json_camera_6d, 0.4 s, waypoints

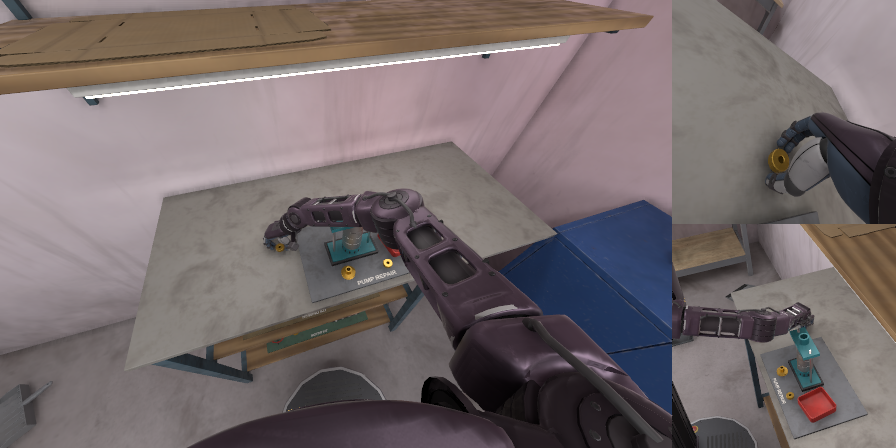R -180 73 715, 0 62 78, -98 -17 14, 36, tips 12 16 104, 21 64 105, 6 64 105, -8 35 47, -18 35 43. Base. Head -7 52. Camera 1522, 0 -62 -78
{"arm": {"position": [-0.180, 0.073, 0.715], "rotation": [-0.221, 0.765, -0.605, -0.975, -0.172, 0.139], "gripper": 0.036, "thumb": [0.012, 0.016, 0.104], "index": [0.021, 0.064, 0.105], "middle": [0.006, 0.064, 0.105], "ring": [-0.008, 0.035, 0.047], "little": [-0.018, 0.035, 0.043]}, "base": [0.000, 0.000, 0.000], "head": [-0.122, 0.901]}

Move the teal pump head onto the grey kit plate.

{"arm": {"position": [-0.179, 0.023, 0.652], "rotation": [-0.226, 0.765, -0.604, -0.974, -0.176, 0.141], "gripper": 0.047, "thumb": [0.012, 0.010, 0.104], "index": [0.020, 0.069, 0.105], "middle": [0.006, 0.069, 0.105], "ring": [-0.008, 0.033, 0.055], "little": [-0.018, 0.034, 0.049]}, "base": [0.000, 0.000, 0.000], "head": [-0.122, 0.901]}
